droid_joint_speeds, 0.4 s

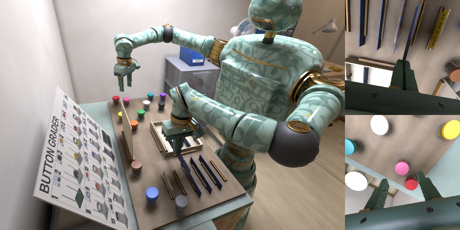R joints 113 61 -109 89 -114 101 -136, 515 -401 130, 0 0 -100, 76 65 0, 58. L joints 96 24 -93 101 120 -106 17, 461 73 91, 1 3 -100, 100 -7 0, 2. Torso joints 304. Base. Camera 729 470 552, -42 -72 -55, -89 45 9

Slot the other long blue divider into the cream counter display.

[0.00, 0.00, 0.00, 0.00, 0.00, 0.00, 0.00, 0.47, 0.08, -0.68, -0.10, -0.29, 0.08, 0.03, 0.37, 0.96, 0.000, 0.000, 0.000, 0.000]
